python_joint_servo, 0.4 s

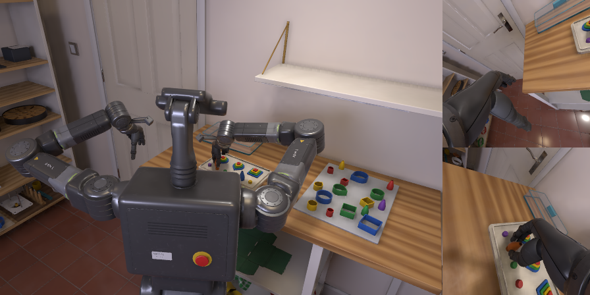R joints 110 29 -106 104 67 -62 69, 525 -44 48, 0 0 -100, 97 26 0, 17, tips 15 30 124, 24 61 125, 6 62 125, -10 43 56, -22 42 51. L joints 102 68 -76 123 74 -85 55, 447 272 135, 0 0 -100, -100 0 0, 96, tips 15 12 123, 21 -106 124, 4 -106 125, -13 -107 122, -28 -104 102. Torso joints 253. Base. Camera -617 -131 758, 87 5 -49, 8 -100 2
right.servo_j([1.927, 0.503, -1.845, 1.819, 1.168, -1.084, 1.210])
right.gripper.move(0.017)
right.move_thumb(0.015, 0.030, 0.124)
right.move_index(0.024, 0.061, 0.125)
right.move_middle(0.006, 0.062, 0.125)
right.move_ring(-0.010, 0.043, 0.056)
right.move_little(-0.022, 0.042, 0.051)
left.servo_j([1.783, 1.191, -1.328, 2.155, 1.287, -1.478, 0.955])
left.gripper.move(0.096)
left.move_thumb(0.015, 0.012, 0.123)
left.move_index(0.021, -0.106, 0.124)
left.move_middle(0.004, -0.106, 0.125)
left.move_ring(-0.013, -0.107, 0.122)
left.move_little(-0.028, -0.104, 0.102)
torso.move(0.253)
base.move(0.000, 0.000, 0.000)

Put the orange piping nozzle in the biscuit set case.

right.servo_j([1.902, 0.503, -1.854, 1.826, 1.133, -1.075, 1.230])
right.gripper.move(0.001)
right.move_thumb(0.015, 0.039, 0.122)
right.move_index(0.023, 0.056, 0.124)
right.move_middle(0.006, 0.058, 0.124)
